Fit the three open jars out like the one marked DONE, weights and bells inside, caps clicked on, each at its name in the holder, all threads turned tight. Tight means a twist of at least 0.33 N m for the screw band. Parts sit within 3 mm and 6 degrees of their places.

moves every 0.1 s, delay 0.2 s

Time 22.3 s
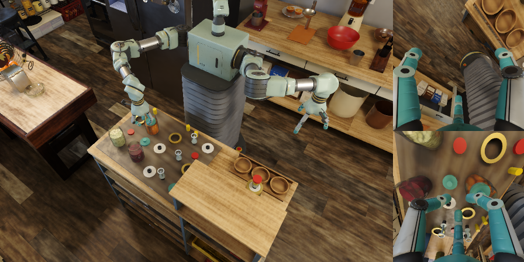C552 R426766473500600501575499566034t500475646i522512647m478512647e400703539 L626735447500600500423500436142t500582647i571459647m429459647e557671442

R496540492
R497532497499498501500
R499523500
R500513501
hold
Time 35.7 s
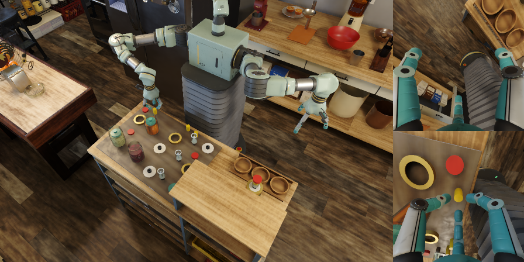C552 R432787523500600501583500556035t500475647i522513647m478513646e387714576 L626735447500600500423500436142t500582647i571459647m429459647e556671442

R500510501
hold
hold
hold
Rt500505500i496498500m503498500
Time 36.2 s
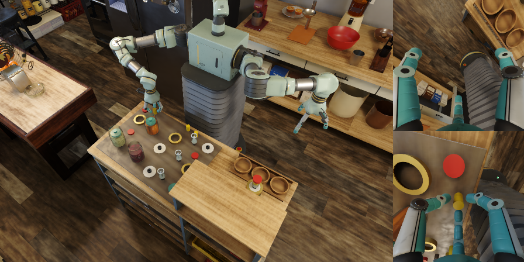C552 R432794523500600501583500555035t500475647i522513647m478513646e388719575 L626735447500600500423500436142t500582647i571459647m429459647e556671442

Ri496497500m504498500
Rt500505500i496497500m504498500
Rt500505500i496497500m504498500
Rt500505500i495497500m504497500
Rt500505500m504497500
Rt500505500i495497500m504497500
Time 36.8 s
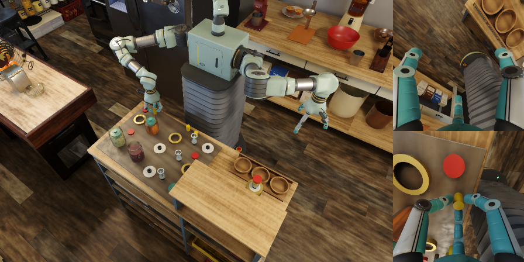C552 R432794523500600500583500556024t500481647i517510647m482511647e388719575 L625735447500600500423500436142t500582647i571459647m429459647e556671442

Rt500502499i497498499m503499499
Rt500506497i492495496m508496496
Rt500510495i487493492m513493493
R501498501t500511494i486492491m513492492
R501494501
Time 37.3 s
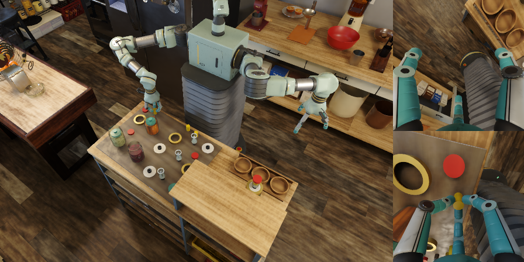C552 R432793523500600500583500556017t500484647i514508647m485509647e388719575 L626735447500600500423500436142t500582647i571459647m429459647e556671442

R502487500i488493493
R504479498t500510495m513493493
R508472495
R516467488
R525464481500501500500
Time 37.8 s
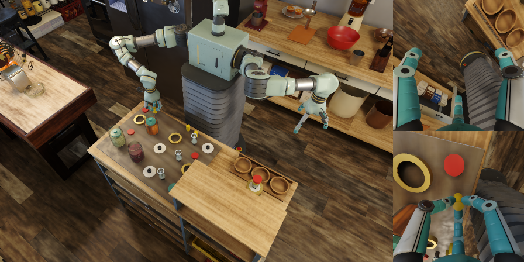C552 R432790523500600500583500556015t500485646i513508646m485508646e388717575 L625735447500600500423500436142t500582647i571459647m429459647e556671442

R534465473500502500500
R540468467500503500500
R543473462500503500500
R544477459500503499500
R543482456500503499500
